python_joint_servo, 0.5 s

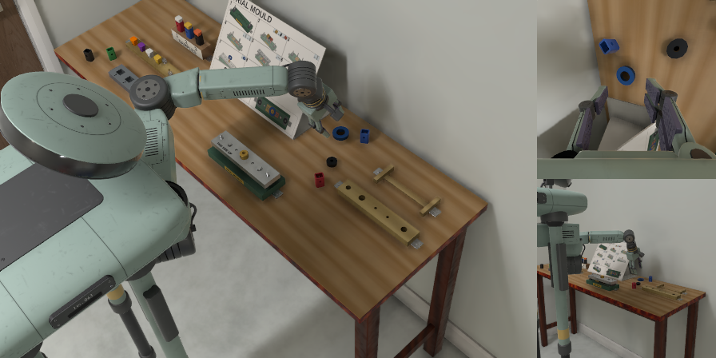R joints -63 101 85 106 99 77 44, 805 89 91, 42 6 -91, -91 2 -42, 59. Torso joints 590. Base. Camera -108 -880 1437, 37 53 -76, 75 -66 -9
arm.servo_j([-1.092, 1.758, 1.490, 1.847, 1.720, 1.337, 0.772])
arm.gripper.move(0.059)
torso.move(0.590)
base.move(0.000, 0.000, 0.000)

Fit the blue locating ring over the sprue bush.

arm.servo_j([-1.087, 1.733, 1.529, 1.867, 1.800, 1.288, 0.733])
